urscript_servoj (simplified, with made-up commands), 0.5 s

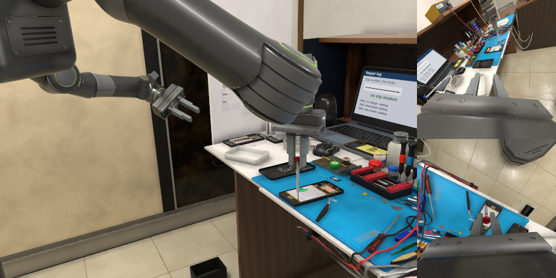R joints -6 56 97 55 -88 17, 363 -523 118, 0 -1 -100, 23 97 -1, 15. L joints 48 -13 32 66 -76 -132, 563 -173 170, -18 -91 -37, -77 37 -53, 30. Torso joints 829. Camera -392 -607 428, 88 35 -31, 35 -93 -7
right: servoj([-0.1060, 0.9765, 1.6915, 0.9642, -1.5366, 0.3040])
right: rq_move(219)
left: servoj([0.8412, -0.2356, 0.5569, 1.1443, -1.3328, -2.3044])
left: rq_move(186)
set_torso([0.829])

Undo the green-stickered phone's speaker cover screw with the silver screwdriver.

right: servoj([-0.1111, 0.9790, 1.6840, 0.9657, -1.5309, -0.7955])
right: rq_move(255)
left: servoj([0.8436, -0.2354, 0.5527, 1.1456, -1.3316, -2.3056])
